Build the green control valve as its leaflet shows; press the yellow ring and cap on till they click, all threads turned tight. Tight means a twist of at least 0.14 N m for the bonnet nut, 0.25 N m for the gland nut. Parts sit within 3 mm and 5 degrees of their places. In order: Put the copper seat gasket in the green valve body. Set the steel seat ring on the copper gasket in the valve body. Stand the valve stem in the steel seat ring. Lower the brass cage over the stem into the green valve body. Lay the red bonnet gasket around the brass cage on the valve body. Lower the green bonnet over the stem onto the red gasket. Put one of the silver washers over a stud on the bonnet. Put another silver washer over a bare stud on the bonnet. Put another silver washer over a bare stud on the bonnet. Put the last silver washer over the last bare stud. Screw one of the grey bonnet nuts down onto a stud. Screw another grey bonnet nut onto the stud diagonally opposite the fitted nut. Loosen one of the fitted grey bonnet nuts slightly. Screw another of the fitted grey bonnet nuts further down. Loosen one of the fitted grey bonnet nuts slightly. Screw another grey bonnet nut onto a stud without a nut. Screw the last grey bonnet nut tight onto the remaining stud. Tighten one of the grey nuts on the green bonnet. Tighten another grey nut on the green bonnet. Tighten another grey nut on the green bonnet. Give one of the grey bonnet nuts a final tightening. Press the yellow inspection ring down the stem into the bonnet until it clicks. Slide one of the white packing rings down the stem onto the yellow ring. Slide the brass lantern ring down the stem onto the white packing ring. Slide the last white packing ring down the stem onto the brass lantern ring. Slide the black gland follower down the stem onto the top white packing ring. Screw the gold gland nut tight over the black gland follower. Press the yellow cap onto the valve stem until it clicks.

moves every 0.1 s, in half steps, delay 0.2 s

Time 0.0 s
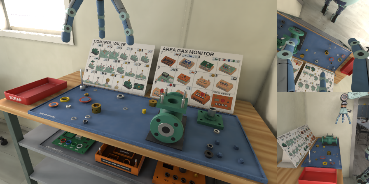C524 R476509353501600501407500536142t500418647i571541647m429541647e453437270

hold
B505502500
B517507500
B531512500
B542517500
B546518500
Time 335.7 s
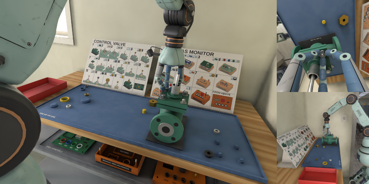C524 R531554385500600500589500545016t500483647i514508646m487508646e479451329

R500500500500396500500t500505500i497498501m503498501
R500500500500400500500
R500500500502426499500t500500499i495497500m504497500
R500500500500460500500t500505498i494497497m505497497
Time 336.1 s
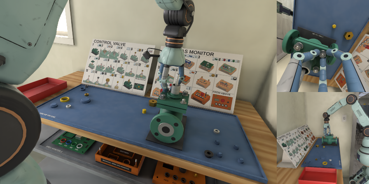C524 R531554385500600500551500586021t500482647i516510647m485509647e479451330

R500500500500484500500t500509496i490494494m510494494
hold
R500500500500500500500
Rm508496496
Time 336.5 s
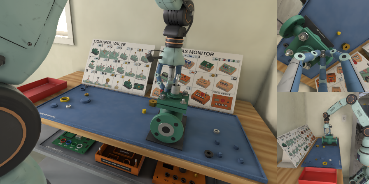C524 R531554386500600500506500600013t500485646i513508647m488506646e478451329

R500498500500506500500
R500498500500536500500
R500498500500570500500
R500498500500592500500
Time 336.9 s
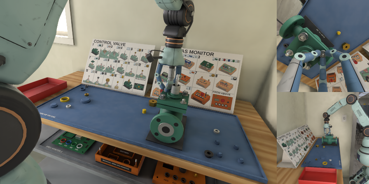C524 R531554385500600500508500600013t500485646i513508646m489507646e478451329

R500500500500600500500t500508497i490494495m509495495
R500498500500600500500t500510496i489493494m510494494
R500498500500590500500t500508496i491495495m508495495
R501500502500556500500t500502499i497498499m503498499
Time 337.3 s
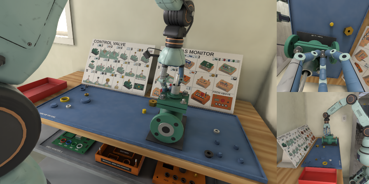C524 R531554385500600500572500569012t500485646i513508646m489507646e478451329

Rt500499500i501501500m499501500
R501498502500484500500t500497500i503502500m497502500
R500500500500454500500t500495500i505503500m496503500
R500500500500426500500t500493500i506503500m493504500
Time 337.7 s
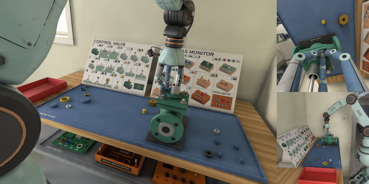C524 R531554385500600500591500543015t500483647i513508647m487507646e479451329

R500500500500406500500t500504500i497497500m503498500
R500500500500396500500t500505500i496497500m503498500
R500500500500402500500
R500500500501428502500i499500500m502499500
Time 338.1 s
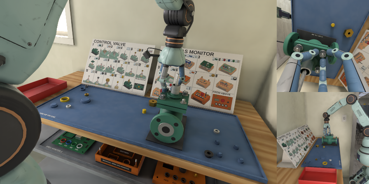C524 R531554385500600500551500586020t500481647i516509647m485509646e479451329

R500500500501464502500t500504498i494496497m505498498
R500500500500518500500t500508496i490494494m509495495
R500500500499566498500i491494495
R500500500499592498500
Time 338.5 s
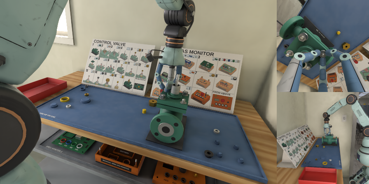C524 R531554385500600500512500599014t500484646i514508646m488507646e479451329

R500500500500602500500t500507497i490495495m508495496
R500498500500600500500t500508496i489495494m509494495
R500498500500588500500t500507497i491496496m507496496
R500500500500556500500t500502499i497498499m503499499
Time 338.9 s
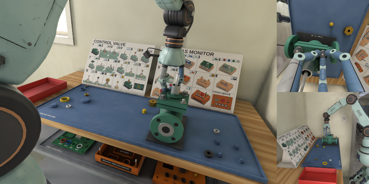C524 R531554385500600500573500569013t500485646i513507646m489506645e479451329

R501500502500520500500t500499500i502500500m499501500
R501500502500484500500t500497500i503501500m497502500
R500500500500454500500t500495500i505503500m496503500
R500500500500426500500t500494500i505503500m494504500
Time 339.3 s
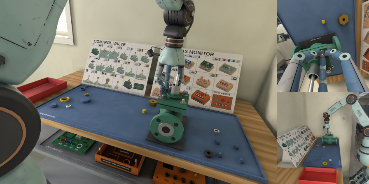C524 R531554385500600500591500542015t500483646i514507646m487507646e479451329

R500500500500406500500t500504501i497499501m502499501
R500500500500396500500t500504501i497499501m502499501
R500500500501400502500t500505500i496498500
R500500500501428502500t500501500m504497500
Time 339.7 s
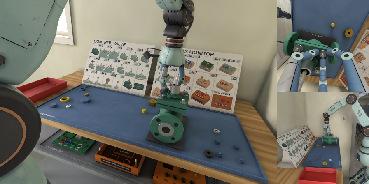C524 R531554385500600500551500586021t500481647i516509647m484509646e479451329

R500500500500464500500t500505498i495497497m504497498
R500500500500518500500t500508496i490494495m509495495
R500500500500566500500t500508496i490494495
R500500500499592498500
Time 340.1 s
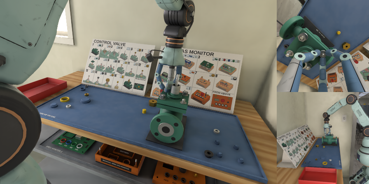C524 R531554385500600500512500599014t500484647i514508646m488507646e479451330

R500498500499600498500t500508497i490494495m508495496
R500498500500598500500t500509496i488494494m509495495
R500498500500590500500t500507497i491495496m508496496
R501500502500558500500t500502499i497498499m503499499
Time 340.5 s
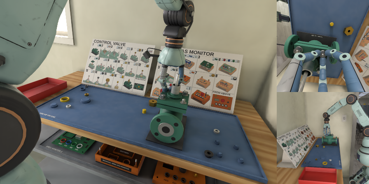C524 R531554385500600500572500569013t500485646i513507646m488506646e478451329

Rt500499500i501501500m499501500
R500500500500484500500t500497500i503502500m497502500
R500500500500454500500t500495500i505503500m496503500
R500500500500426500500t500494499i506503500m494504500
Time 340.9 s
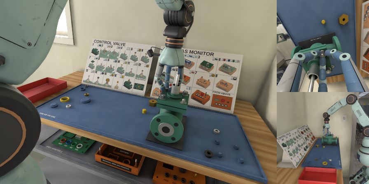C524 R531554385500600500591500542015t500483647i514508646m487507646e479451329

R500500500500406500500t500505500i497498501m503499501
R500500500501396502500t500505500i497498500m503498500
R500500500501400502500i496498500m504498500
R500500500500428500500t500501500i497498500m502499500
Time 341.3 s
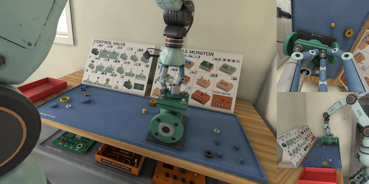C524 R531554385500600500551500586020t500482647i516509647m485509647e479451329

R500500500500466500500t500504498i494496497m505497497
R500500500500518500500t500508496i489493494m510494495
R500500500500566500500i491494494m508495495
R500500500499592498500i491495495
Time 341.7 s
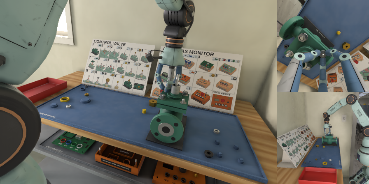C524 R531554385500600500512500599014t500484646i513508647m488507646e479451330

R500498500499600498500t500507497i490495495m508495496
R500498500500600500500t500508496i488495494m509494495
R500498500500590500500t500507497i491496495m508495496
R501498502500556500500t500502499i497499499m503498499
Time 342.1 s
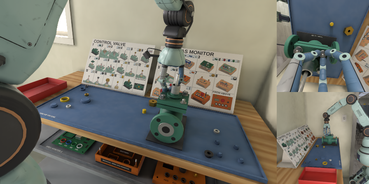C524 R531554385500600500565500576013t500485646i513507646m489507645e478451330

Rt500499500i501501500m499501500
R501498502500484500500t500497500i503502500m497501500
R500500500500454500500t500495500i504503500m496502500
R500500500500426500500t500494500i505503500m494503500
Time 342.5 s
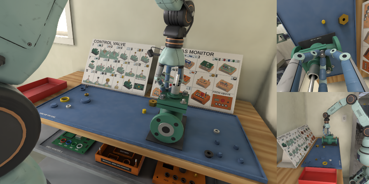C524 R531554385500600500591500542016t500483646i514507646m488508646e479451330

R500500500500412500500t500496500i504503500
R500500500500440500500m496502500
hold
hold
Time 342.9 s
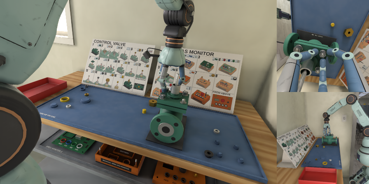C524 R531554385500600500556500583027t500477646i519511646m482510646e479451330

hold
hold
R500484500
R500468500
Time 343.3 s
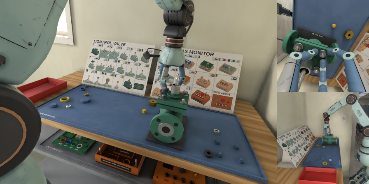C524 R531554385500600500554500584029t500477646i520511646m481511646e479451330

R500476500
R500492500
hold
hold
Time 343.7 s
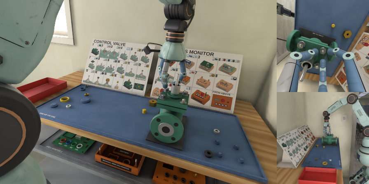C524 R531549385501600500554500584029t500477646i520511646m481511646e477450328

Ri500500501m499500501
Rt500503502i498500502m501499502
Rt500526499i496500506m502499506
Rt500545491i494500507m504497507
Rt500546484i494501506m504497506
Ri495500502
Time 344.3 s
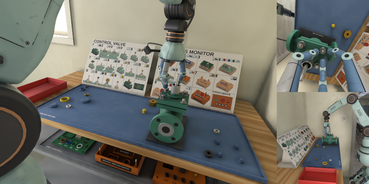C524 R531549385500600500554500584024t500484648i519512649m480511649e477450328

Rt500513492i495498500m504498500
Rt500505496i497499500m502499500
Rt500499501i497498497m503499497
Rt500488508i497496486m505498486
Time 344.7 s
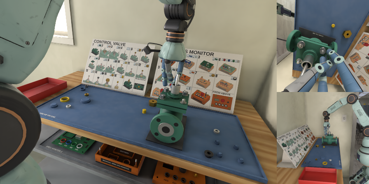C524 R531549385500600500554500584028t500530633i514513655m484508655e477450328

Rt500480511i500496468m502499468
Rt500474512i508500460m498502460
Rt500483507i509504469m493505472
Rt500486507
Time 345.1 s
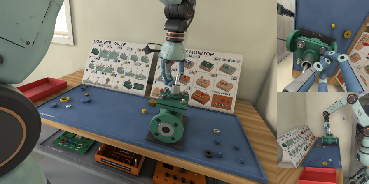C524 R531549385500600500554500584010t500521638i507506640m492504639e477450328

Rt500491504i503503497m497503496
Rt500494502i501501498m497501497
R496500502t500496501m498501497
R485496511t500499500
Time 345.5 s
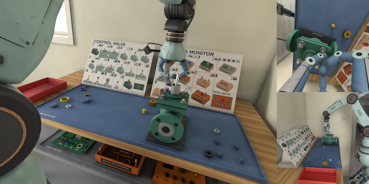C524 R531549385500600500554500584011t500504645i516510610m485509612e477450328

R472494521
R453502536
R436512548
R425518558
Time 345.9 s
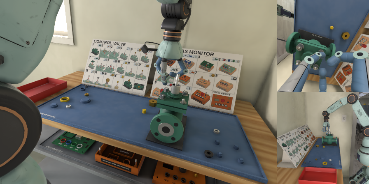C524 R528549388501600500554500584009t500500647i516510608m483510609e476450329

R421520559
R421522559
R421524559
R421526559
